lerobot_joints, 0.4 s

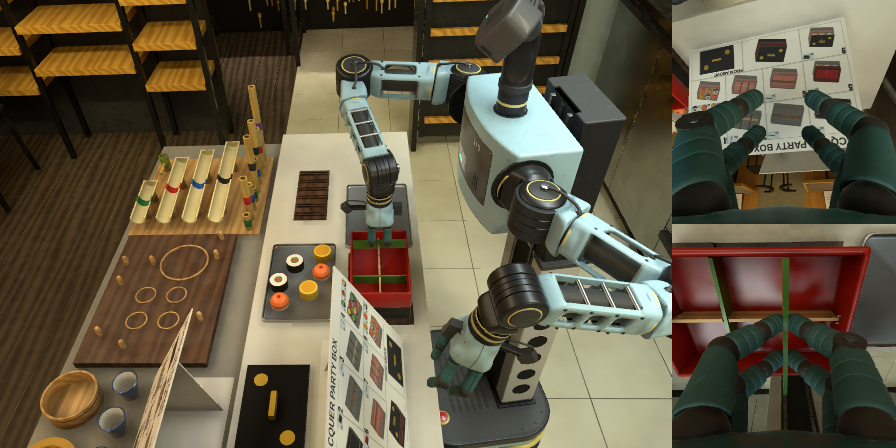R joints 95 20 -104 119 -92 77 17, 322 -7 942, 0 -1 -100, -14 -99 1, 0, tips 18 -6 131, 19 8 131, -19 8 131, -19 -6 130. L joints 92 124 -70 122 -72 90 71, 298 482 1120, 32 -12 -94, 35 94 0, 34, tips 19 25 131, 19 -25 131, -19 -25 131, -19 25 131. Torso joints 731. Base. Camera 490 948 1898, -5 -73 -68, -99 11 -5
{"right_j1.pos": 94.7, "right_j2.pos": 20.1, "right_j3.pos": -104.3, "right_j4.pos": 118.9, "right_j5.pos": -92.3, "right_j6.pos": 77.2, "right_j7.pos": 16.6, "right_grip.pos": 0, "right_thumb_x.pos": 18.4, "right_thumb_y.pos": -5.6, "right_thumb_z.pos": 130.8, "right_index_x.pos": 18.6, "right_index_y.pos": 8.3, "right_index_z.pos": 131.4, "right_middle_x.pos": -18.6, "right_middle_y.pos": 8.1, "right_middle_z.pos": 130.5, "right_ring_x.pos": -18.6, "right_ring_y.pos": -6.0, "right_ring_z.pos": 130.4, "left_j1.pos": 91.7, "left_j2.pos": 123.9, "left_j3.pos": -69.6, "left_j4.pos": 122.4, "left_j5.pos": -72.0, "left_j6.pos": 89.8, "left_j7.pos": 71.1, "left_grip.pos": 30, "left_thumb_x.pos": 18.6, "left_thumb_y.pos": 24.7, "left_thumb_z.pos": 131.0, "left_index_x.pos": 18.6, "left_index_y.pos": -25.0, "left_index_z.pos": 131.1, "left_middle_x.pos": -18.6, "left_middle_y.pos": -25.0, "left_middle_z.pos": 131.1, "left_ring_x.pos": -18.6, "left_ring_y.pos": 25.0, "left_ring_z.pos": 131.1, "t1.pos": 730.9, "forward.pos": 0.0, "left.pos": 0.0, "turn_left.pos": 0.0}

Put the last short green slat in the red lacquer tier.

{"right_j1.pos": 94.5, "right_j2.pos": 19.8, "right_j3.pos": -105.1, "right_j4.pos": 118.8, "right_j5.pos": -92.9, "right_j6.pos": 76.2, "right_j7.pos": 16.8, "right_grip.pos": 0, "right_thumb_x.pos": 18.4, "right_thumb_y.pos": 11.7, "right_thumb_z.pos": 121.9, "right_index_x.pos": 18.6, "right_index_y.pos": -18.9, "right_index_z.pos": 115.5, "right_middle_x.pos": -18.6, "right_middle_y.pos": -16.5, "right_middle_z.pos": 116.3, "right_ring_x.pos": -18.6, "right_ring_y.pos": 15.8, "right_ring_z.pos": 116.6, "left_j1.pos": 91.7, "left_j2.pos": 123.9, "left_j3.pos": -69.8, "left_j4.pos": 122.3, "left_j5.pos": -72.0, "left_j6.pos": 89.6, "left_j7.pos": 70.9, "left_grip.pos": 30, "left_thumb_x.pos": 18.6, "left_thumb_y.pos": 24.6, "left_thumb_z.pos": 130.8, "left_index_x.pos": 18.6, "left_index_y.pos": -24.9, "left_index_z.pos": 131.2, "left_middle_x.pos": -18.6, "left_middle_y.pos": -24.9, "left_middle_z.pos": 131.2, "left_ring_x.pos": -18.6, "left_ring_y.pos": 24.9, "left_ring_z.pos": 131.2, "t1.pos": 731.3, "forward.pos": -0.1, "left.pos": 0.0, "turn_left.pos": 0.0}
